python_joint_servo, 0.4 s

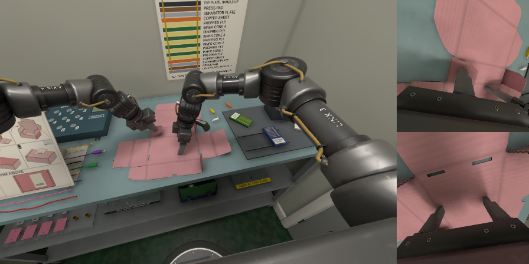R joints 93 9 -103 83 -63 7 79, 553 -6 17, 1 26 -97, -100 5 0, 90. L joints 98 22 -115 83 -43 7 -24, 650 103 33, 24 -37 -90, -3 -93 37, 0. Torso joints 703. Base. Head -10 47. Camera 127 -15 538, 67 -12 -73, -17 -98 0
right.servo_j([1.621, 0.150, -1.802, 1.455, -1.096, 0.128, 1.380])
right.gripper.move(0.090)
left.servo_j([1.704, 0.381, -2.002, 1.447, -0.745, 0.117, -0.415])
left.gripper.move(0.000)
torso.move(0.703)
base.move(0.000, 0.000, 0.000)
head.move(-0.175, 0.820)

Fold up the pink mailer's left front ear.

right.servo_j([1.605, 0.149, -1.812, 1.447, -1.083, 0.121, 1.363])
left.servo_j([1.745, 0.454, -2.015, 1.400, -0.767, 0.204, -0.506])
